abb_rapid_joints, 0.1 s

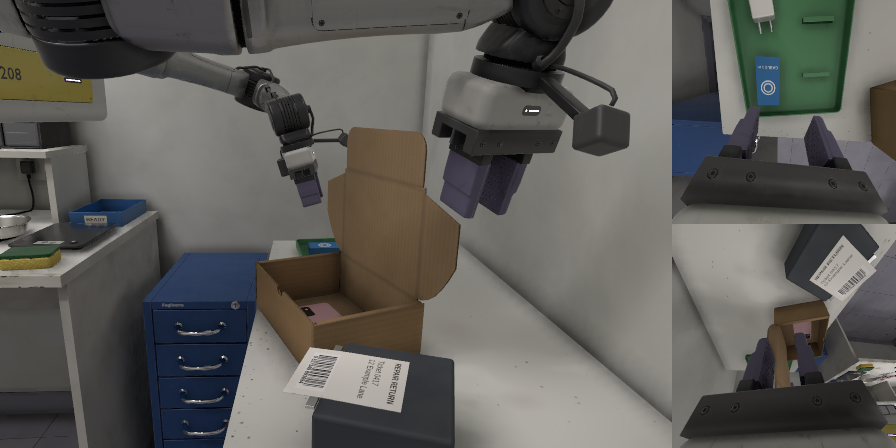R joints 79 18 -62 34 79 -100 -109, 699 -235 1015, -15 23 -96, -83 -55 -1, 28. L joints 71 57 -92 122 55 -77 -103, 459 254 915, 29 4 -96, 11 -99 0, 57. Torso joints 359. Base. Camera 621 -644 1084, -12 96 -24, 99 13 3
T_ROB_R: MoveAbsJ [79.5,17.7,-61.9,34.5,79.1,-100.3,-108.6], vmax, fine, tool0;
T_ROB_R: g_MoveTo 28.0;
T_ROB_L: MoveAbsJ [71.5,56.8,-92.2,122.4,55.1,-76.6,-103.0], vmax, fine, tool0;
T_ROB_L: g_MoveTo 57.5;
Set_torso [359.5];
Set_base [0.0,0.0,0.0];

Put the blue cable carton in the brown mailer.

T_ROB_R: MoveAbsJ [79.5,17.7,-61.9,34.4,79.1,-100.4,-108.6], vmax, fine, tool0;
T_ROB_L: MoveAbsJ [67.7,56.9,-92.7,116.5,52.1,-73.7,-99.3], vmax, fine, tool0;
